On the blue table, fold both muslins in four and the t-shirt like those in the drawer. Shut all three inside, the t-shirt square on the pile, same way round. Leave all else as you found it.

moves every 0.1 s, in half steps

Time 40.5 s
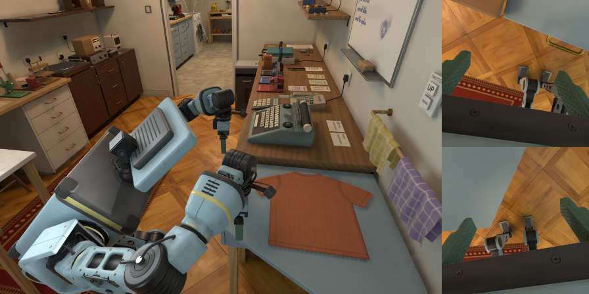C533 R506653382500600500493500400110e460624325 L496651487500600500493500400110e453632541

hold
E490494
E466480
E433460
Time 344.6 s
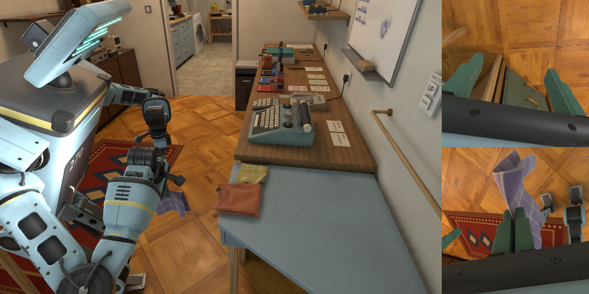C533 R447647408505593537488537408003e428626318 L430662476500600499470501595080e410620549

hold
hold
hold
hold
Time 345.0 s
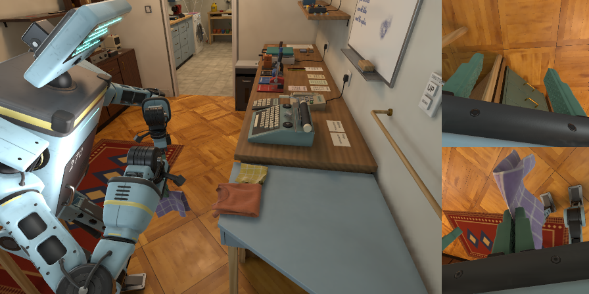C533 R447647408505593537488537408003e428626318 L430662476500600499470501595080e410620549

hold
hold
hold
hold
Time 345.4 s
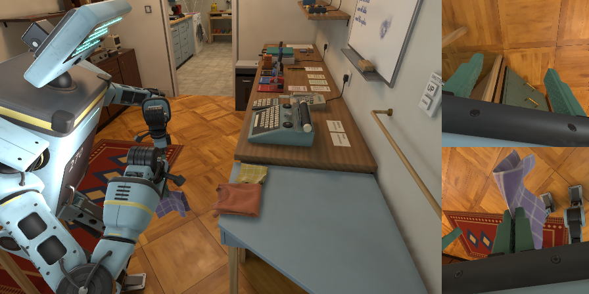C533 R447647408505593537488537408003e428626318 L430662476500600499470501595080e410620549

hold
hold
hold
hold
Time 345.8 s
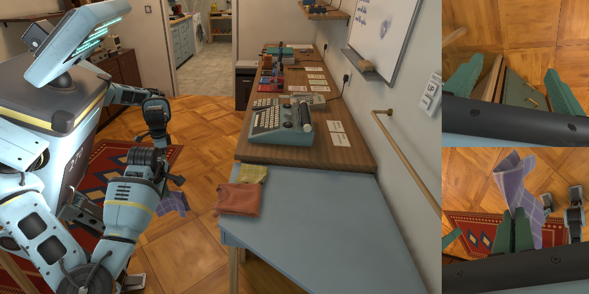C533 R447647408505593537488537408003e428626318 L430662476500600499470501595080e410620549

hold
hold
hold
hold
hold
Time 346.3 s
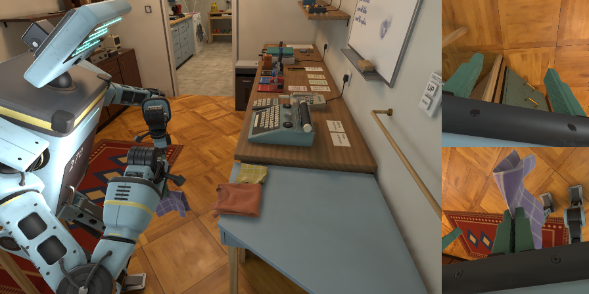C533 R447647408505593537488537408003e428626318 L430662476500600499470501595080e410620549

L508504497498496496500
L516508495496490494500
L523512491495486490500
L529514490493482486492
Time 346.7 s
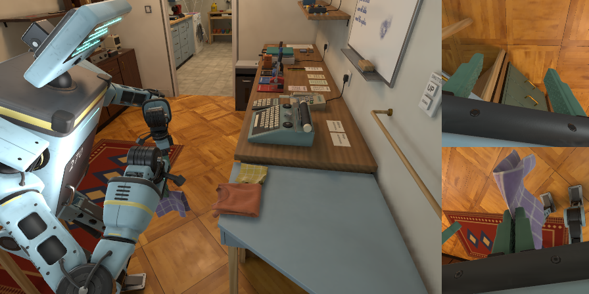C533 R447647408505593537488537408003e428626318 L434664474507600496462506592080e410621549

L533516488491478483500
L537518488491476483500
L537520486491478483500
L537520486489478481492
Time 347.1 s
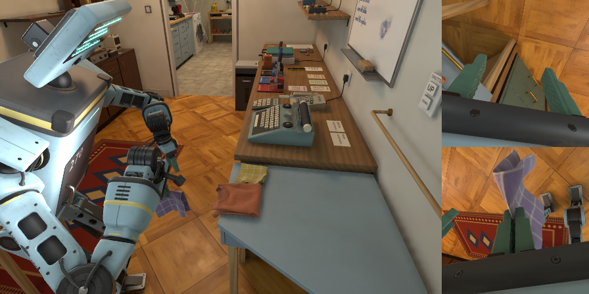C533 R447647408505593537488537408003e428626318 L442668471520598492448518584065e408624548

L537520488489476481500
L537520488491476481500
L537522486491478481500
L537522488491478483493
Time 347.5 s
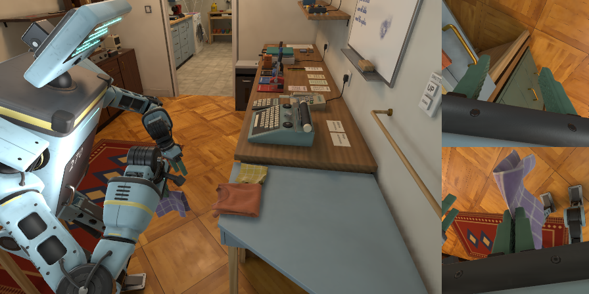C533 R447647408505593537488537408003e428626318 L450673468535593489438532571057e405629547

L537520488491476483500
L537522488489476481500
L537522488489478481500
L537522488487480481500
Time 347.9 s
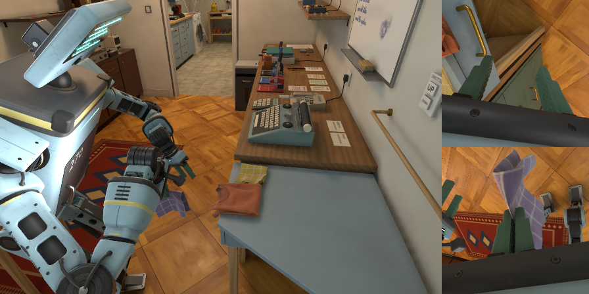C533 R447647408505593537488537408003e428626318 L459678466549587489431546556057e403634543

L537524488485484481500
L537524488483486479492
L539524488481486479500
L537524486481486479500
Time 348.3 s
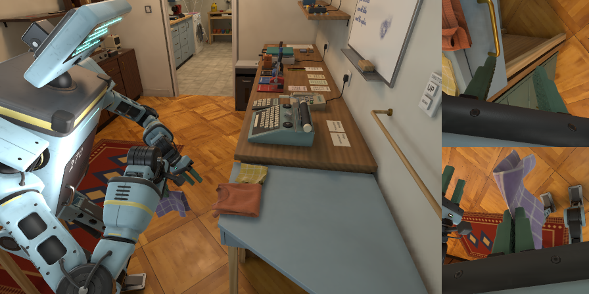C533 R447647408505593537488537408003e428626318 L467683463563576485434563541049e399639541

L537524486481486479500
L537526488481486479500
L537526488481486479500
L535526488483486479492
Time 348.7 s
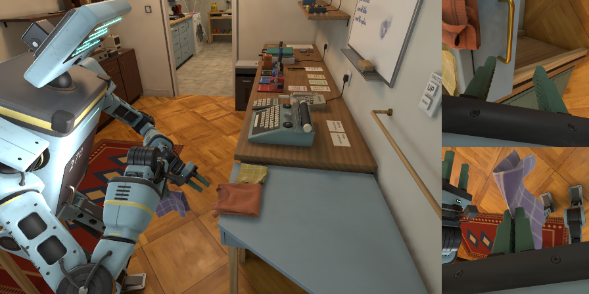C533 R447647408505593537488537408003e428626318 L476689460576563483441577525049e394646536

L533524490483486481500
L531522492483488483493
L524520494487492485500
L516514495493494490500
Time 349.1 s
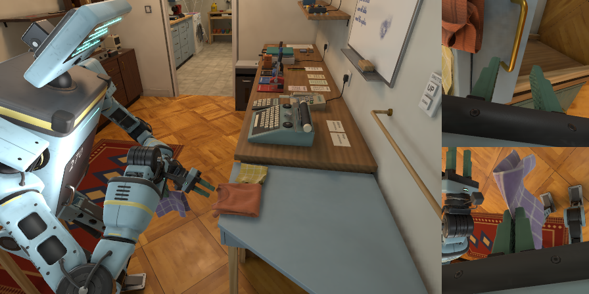C533 R447647408505593537488537408003e428626318 L482694459584551483450586511040e390652529

L506508496496496496500
hold
hold
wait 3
L508504499
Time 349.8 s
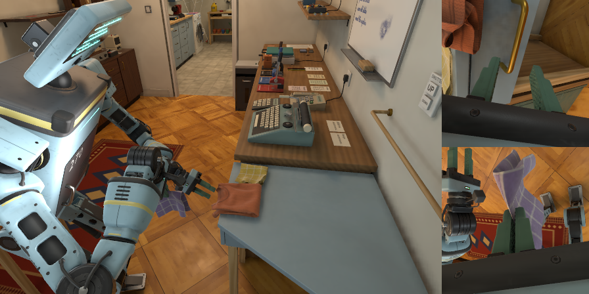C533 R447647408505593537488537408003e428626318 L482694458585550483451586510040e389653528

L516508497
L524512496
L532516494
L534520494e525500480
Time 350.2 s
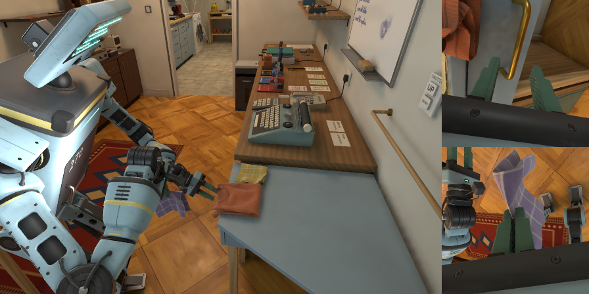C533 R447647408505593537488537408003e428626318 L488697457585550483451586510040e392654524

L532518494e525500482
L526514496e517500483
L516510495e511500487
L508504499e506500494
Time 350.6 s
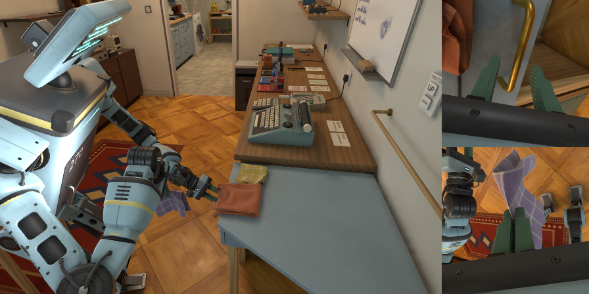C533 R447647408505593537488537408003e428626318 L493700456585550483451586510040e396654521

L502502500
hold
hold
hold
L500500500500500500460
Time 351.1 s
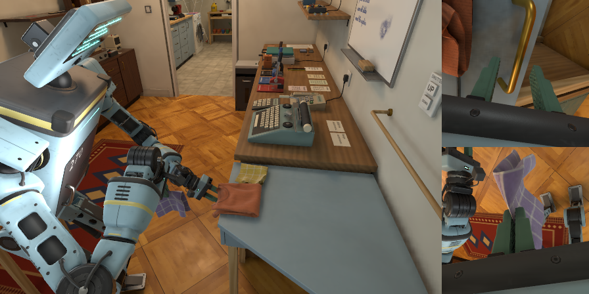C533 R447647408505593537488537408003e428626318 L494700456585550483451586510040e397654521

hold
hold
hold
hold
